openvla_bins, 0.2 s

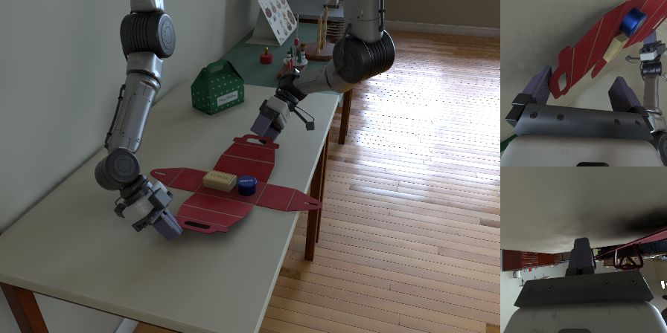R -166 139 932, 61 76 23, 33 -51 79, 0. L 35 -87 1231, -54 84 -7, -24 -23 -94, 94. Base. Camera 1452, 0 -84 -54

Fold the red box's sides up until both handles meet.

130 112 124 128 128 128 0 126 118 116 129 129 127 255 128 128 128
